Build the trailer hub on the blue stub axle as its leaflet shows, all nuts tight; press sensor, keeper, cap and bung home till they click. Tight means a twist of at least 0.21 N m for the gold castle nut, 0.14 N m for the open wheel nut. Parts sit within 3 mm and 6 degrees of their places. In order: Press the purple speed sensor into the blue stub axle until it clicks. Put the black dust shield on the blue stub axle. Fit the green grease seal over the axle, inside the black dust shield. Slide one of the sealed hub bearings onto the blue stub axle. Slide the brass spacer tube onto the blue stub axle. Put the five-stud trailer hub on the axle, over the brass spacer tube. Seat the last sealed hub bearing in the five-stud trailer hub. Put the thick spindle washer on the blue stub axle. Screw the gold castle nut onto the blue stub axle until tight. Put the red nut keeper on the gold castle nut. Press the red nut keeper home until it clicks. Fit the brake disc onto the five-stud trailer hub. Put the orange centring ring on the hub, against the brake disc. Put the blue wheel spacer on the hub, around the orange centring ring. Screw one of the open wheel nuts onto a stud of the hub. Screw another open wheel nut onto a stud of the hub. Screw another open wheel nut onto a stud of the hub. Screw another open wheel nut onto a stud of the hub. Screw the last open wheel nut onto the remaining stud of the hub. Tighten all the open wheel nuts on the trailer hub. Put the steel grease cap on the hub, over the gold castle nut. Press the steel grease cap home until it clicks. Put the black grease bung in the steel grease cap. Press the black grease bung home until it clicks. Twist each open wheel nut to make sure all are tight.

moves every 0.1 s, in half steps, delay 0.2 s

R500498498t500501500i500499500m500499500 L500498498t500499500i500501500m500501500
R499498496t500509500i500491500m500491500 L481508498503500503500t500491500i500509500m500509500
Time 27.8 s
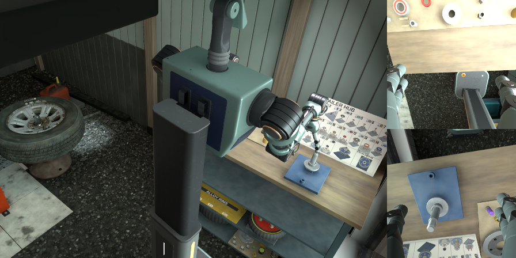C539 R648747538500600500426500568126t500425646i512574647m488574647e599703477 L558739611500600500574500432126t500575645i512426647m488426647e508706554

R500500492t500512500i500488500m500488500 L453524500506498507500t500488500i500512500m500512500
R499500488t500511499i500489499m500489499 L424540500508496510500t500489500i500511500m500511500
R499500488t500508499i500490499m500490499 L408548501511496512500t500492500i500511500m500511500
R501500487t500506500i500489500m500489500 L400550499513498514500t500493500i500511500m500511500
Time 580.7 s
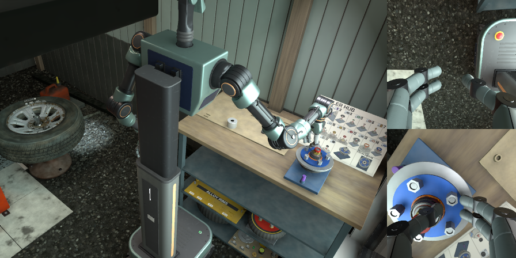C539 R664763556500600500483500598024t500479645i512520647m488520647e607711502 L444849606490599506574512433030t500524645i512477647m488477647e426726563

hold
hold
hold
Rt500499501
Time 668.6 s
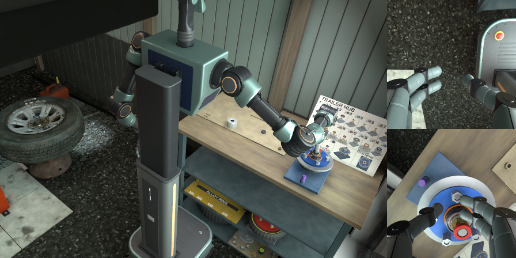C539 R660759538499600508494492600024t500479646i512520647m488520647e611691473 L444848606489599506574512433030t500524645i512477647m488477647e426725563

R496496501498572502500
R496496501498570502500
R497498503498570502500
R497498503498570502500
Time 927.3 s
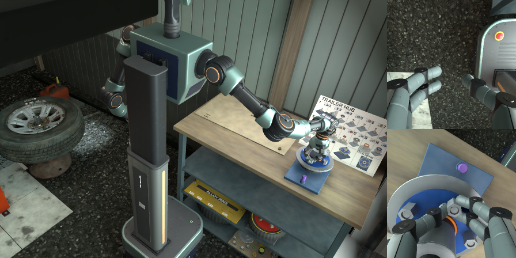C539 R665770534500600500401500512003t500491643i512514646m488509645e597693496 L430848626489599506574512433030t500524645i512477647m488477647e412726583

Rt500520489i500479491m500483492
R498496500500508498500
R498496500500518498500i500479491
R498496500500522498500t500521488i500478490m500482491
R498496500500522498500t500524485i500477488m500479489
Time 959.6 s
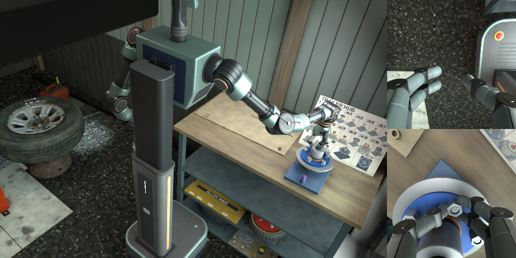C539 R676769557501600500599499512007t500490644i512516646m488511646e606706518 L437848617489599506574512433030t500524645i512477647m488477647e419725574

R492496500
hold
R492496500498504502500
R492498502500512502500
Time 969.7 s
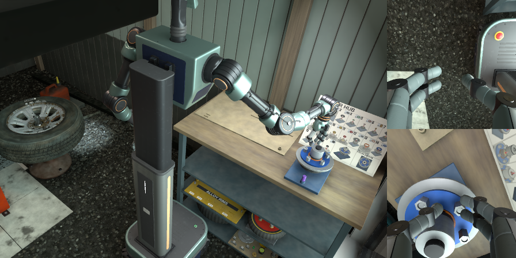C539 R672763560500600500587500550025t500479646i512520647m488521646e606706516 L437848617489599506574512433030t500524645i512477647m488477647e419725574

R472498486500432500500
R474498483500432500500
R477498480500432500500
R479500480500434500500
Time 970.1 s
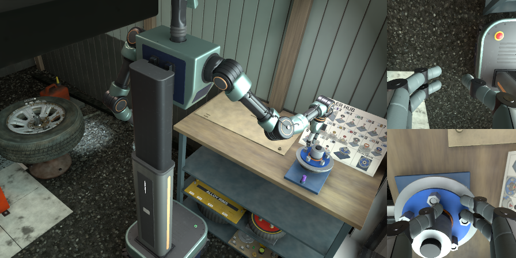C539 R667763558500600500554500584025t500479646i512520647m488521646e604707510 L437848617489599506574512433030t500524645i512477647m488477647e419726574

R484500481500446500500
R484498485500458500500
R490496492500474500500
R495498497
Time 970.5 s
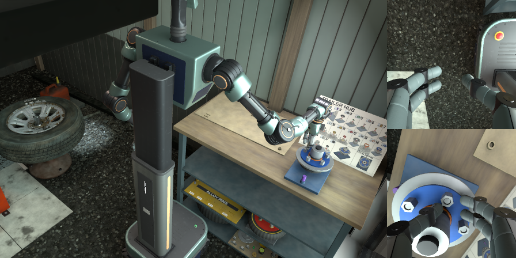C539 R663763554500600500511500599025t500479646i512520647m488521646e602706502 L437848617489599506574512433030t500524645i512477647m488477647e419726574

hold
hold
hold
hold
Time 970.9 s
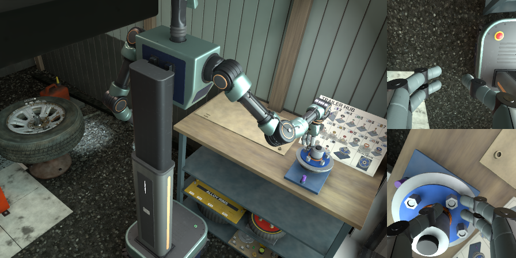C539 R662763553500600500499500600025t500479646i512520647m488521646e602705500 L437848617489599506574512433030t500524645i512477647m488477647e419726574

R500512498m500499500
R501524496
R501528496
R500524498500498500500
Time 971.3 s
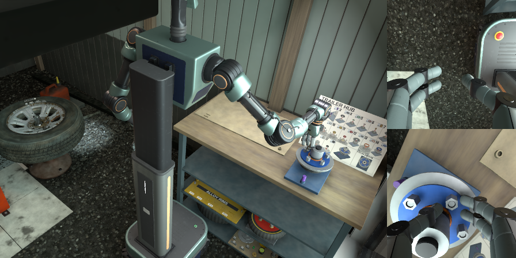C539 R662765553500600500500500600025t500479646i512520647m488520646e602705501 L437848617489599506574512433030t500524645i512477647m488477647e419725574

R498514500
R498504500500500500500
hold
hold
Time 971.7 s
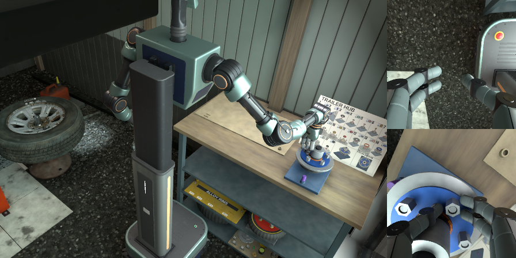C539 R663770553500600500499500600024t500479646i512520647m488520646e601707502 L437848617489599506574512433030t500524645i512477647m488477647e419726574

hold
hold
hold
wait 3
Rt500505500i500494500m500496500
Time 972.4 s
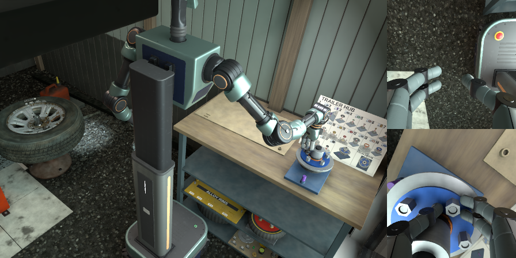C539 R663770553500600500499500600024t500479646i512520647m488520646e601707503 L437848617489599506574512433030t500524645i512477647m488477647e419726574

hold
Rt500505500i500494500m500496500
R498500500t500505500i500494500m500496500
Rt500505500i500494500m500496501
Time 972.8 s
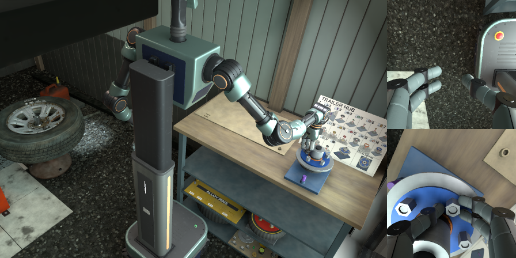C539 R662770553500600500499500600018t500482646i512517647m488517646e601707503 L437848617489599506574512433030t500524645i512477647m488477647e419726574

Rt500506499i500494499m500496500
Rt500506500i500493500m500495500
Rt500506500i500494500m500494500
Rt500506500i500499500m500494500
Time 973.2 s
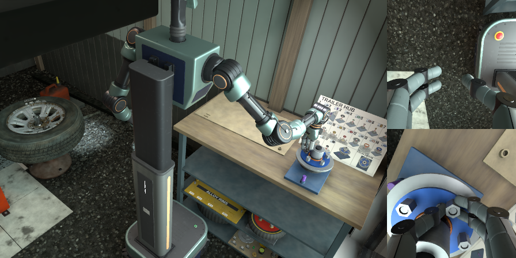C539 R662770553500600500499500600009t500486646i512512647m488513647e601707503 L437848617490599506574512433030t500524645i512477647m488477647e419725574

Rt500505499i500497499m500497499
Rt500515493i500488495m500487495
Rt500527484i500478489m500476488
Rt500537473i500472482m500466481
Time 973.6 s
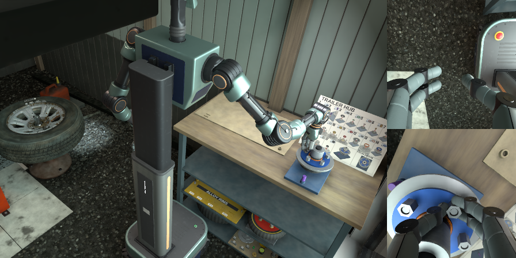C539 R662769553500600500499500600005t500489647i512508647m488513648e601707503 L437848617490599506574512433030t500524645i512477647m488477647e419726574

Rt500534475i500480487
R500502502500506502500t500530478i500491493
R499502504498520502500t500525482i500499500m500458479
R497504507498532502500t500521485i500503503
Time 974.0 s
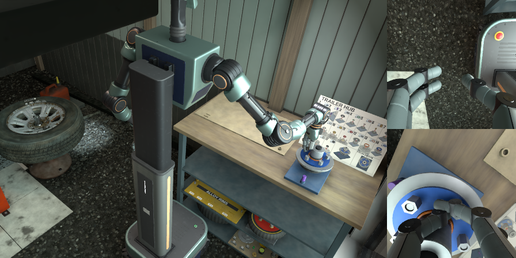C539 R662769552501600501499499600000t500500641i512482634m488521649e601707502 L437848617490599506574512433030t500524645i512477647m488477647e419726574

R497504507497538503500
R497506505498538502500i500502501
R499506504498538500500
R500506502498540500500
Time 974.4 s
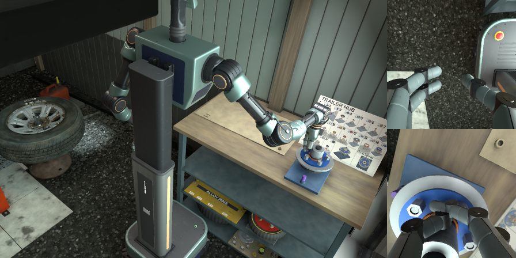C539 R662769552500600501519499598000t500504638i512480633m488525650e601707502 L437848617490599506574512433030t500524645i512477647m488477647e419725574

R500506502498540502500
R502506502498534502500
R504508499498520500500
R504508499
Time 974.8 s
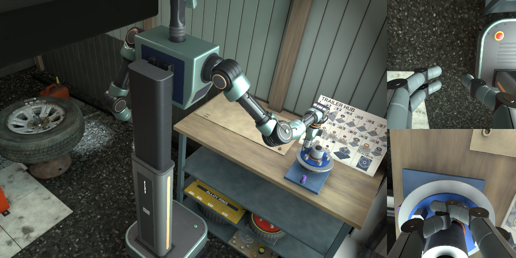C539 R661769553501600501545499589000t500505638i512481633m488526651e601707502 L436848617490599506574512433030t500524645i512477647m488477647e419726574

hold
Rt500515490
Rt500509495i500504502m500444476
Rt500507495m500457485
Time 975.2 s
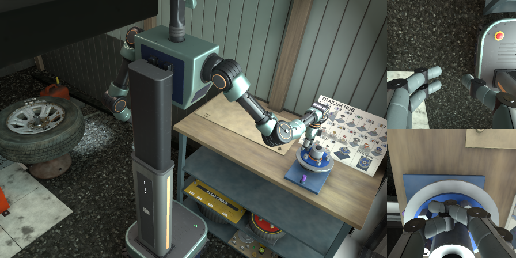C539 R662768552501600500552499585000t500513632i512478632m488534651e601707501 L436848617490599506574512433030t500524645i512477647m488477647e419726574

R498496502t500497502i500510505m500472494
R497482503499500504500t500487507i500519508m500488498
R496472501t500483508i500520508m500492497
R496466499t500477508i500523508m500494496
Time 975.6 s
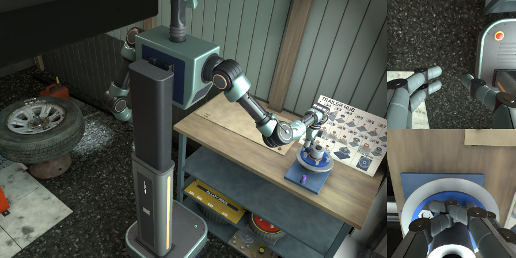C539 R662769552502600501552498585000t500513633i512481634m488538651e601707501 L437848617490599506574512433030t500524645i512477647m488477647e419726574

R493472497t500479507i500520506m500493496
Rt500486504i500518506m500493497
R498496498t500487504i500518507m500494499
Ri500510503m500494500
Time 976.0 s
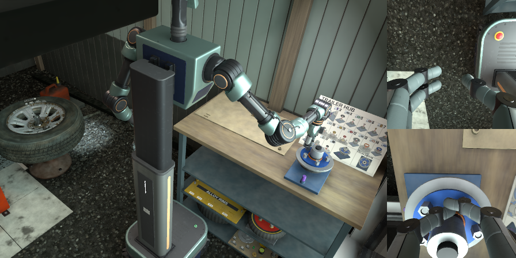C539 R662764553501600500553500585000t500496641i512497639m488529647e602705500 L437848617489599506574512433030t500524645i512477647m488477647e419725574

Rt500497501m500493501
Rm500493500
R500496502500506500500t500495500i500505500m500499500
R508496510500522500500
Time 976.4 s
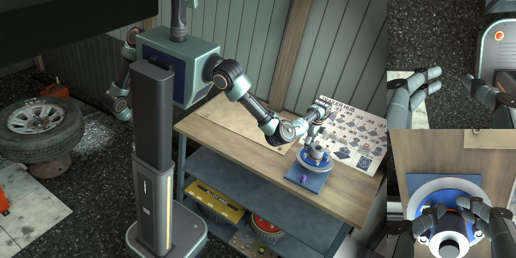C539 R662763553500600500553500585018t500483645i512515646m488521647e602705500 L437848617489599506574512433030t500524645i512477647m488477647e419725574

R514496517500534500500
R514496519500538500500
R513496514500530500500
R506498507500516500500
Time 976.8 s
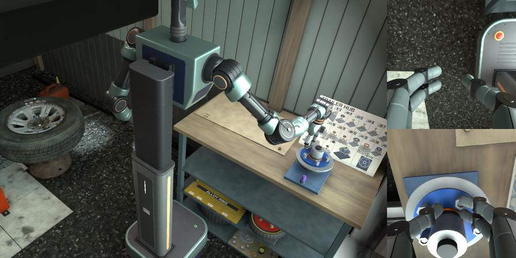C539 R664763555500600500564500577024t500479645i512520646m488520647e603706504 L437848617489599506574512433030t500524645i512477647m488477647e419725574

hold
hold
hold
hold
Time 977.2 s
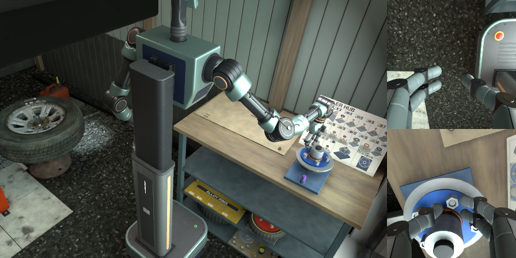C539 R666763557500600500574500567025t500479645i512520646m488520647e604706508 L437848617489599506574512433030t500524645i512477647m488477647e419725574

R498478500t500493500i500507500m500507500
R498458500t500484500i500516500m500516500
R501450496t500479500i500522500m500522500
R500456492500494500500
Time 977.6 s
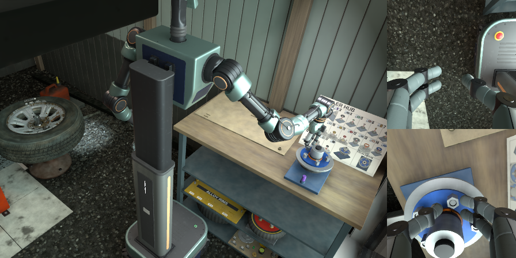C539 R666762557500600500574500568027t500477645i512521646m488521647e604706507 L437848617489599506574512433030t500524645i512477647m488477647e419726574

R503468487500474500500
R505484485500454500500
R509496477500442500500m500501500
R511498473500438500500
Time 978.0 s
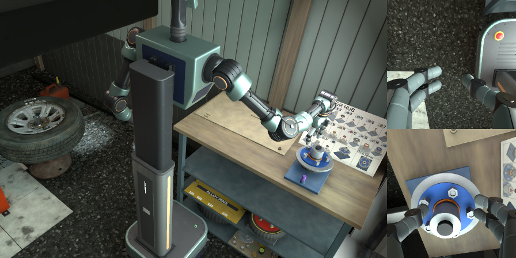C539 R667753555500600500568500573067t500457645i512542646m488542647e606702505 L437848617489599506574512433030t500524645i512477647m488477647e419725574

R511498473500436500500
R513496473500434500500
R513498473502432500500
R513498473500436500500
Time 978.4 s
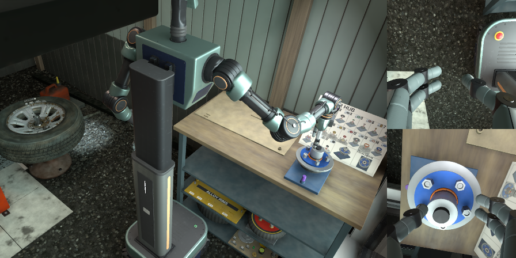C539 R669753550500600500531500595069t500456645i512543646m488543647e607699501 L437848617489599506574512433030t500524645i512477647m488477647e419725574

R509498476500446500500
R506496482500460498500
R502496489500476498500
hold
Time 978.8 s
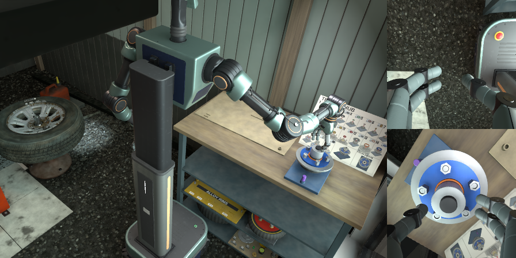C539 R672753545499600500486500599069t500456645i512543646m488543647e608697499 L437848617489599506574512433030t500524645i512477647m488477647e419726574

hold
hold
hold
R496498501
hold
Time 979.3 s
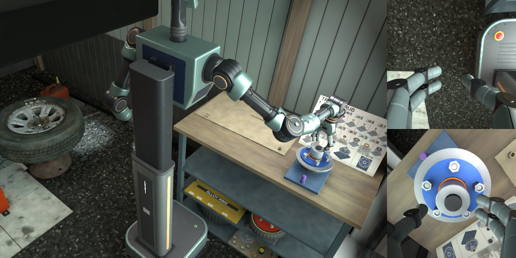C539 R673753544500600500476500597069t500456645i512543646m488543647e608696498 L437848617489599506574512433030t500524645i512477647m488477647e419725574

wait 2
R496512501
R498528500
R498534500
R498528500
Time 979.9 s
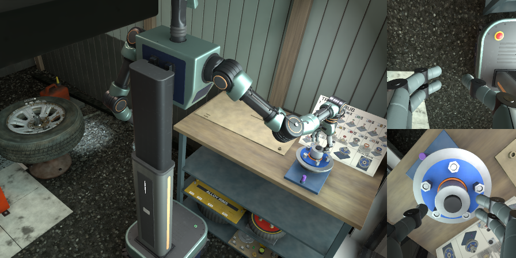C539 R673755544500600500476500597069t500456645i512543646m488543647e608696498 L437848617489599506574512433030t500524645i512477647m488477647e419725574

R498516500
R498506500
hold
hold
